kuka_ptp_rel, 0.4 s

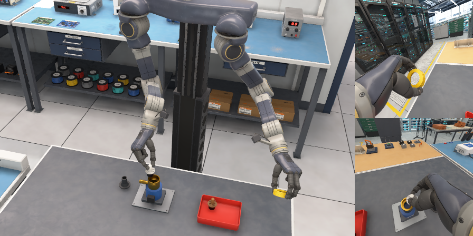R joints -85 17 53 95 -32 -60 72, 483 63 178, 26 49 -83, 88 -47 0, 3, tips 15 34 124, 16 58 126, 7 45 62, -10 42 56, -22 41 51. L joints -55 -37 81 97 11 -26 51, 424 553 199, 56 9 -82, -51 -75 -43, 50, tips 16 -13 124, 24 -78 125, 6 -78 125, -10 -43 56, -22 -42 51. Torso joints 797. Base. Camera 1399 536 1167, -75 -30 -60, -40 92 4

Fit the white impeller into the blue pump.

R: PTP_REL {A1 0.84, A2 1.68, A3 -0.93, A4 -1.65, A5 0.16, A6 1.13, A7 -1.20}
R: GRIP(0.0)
L: GRIP(35.2)
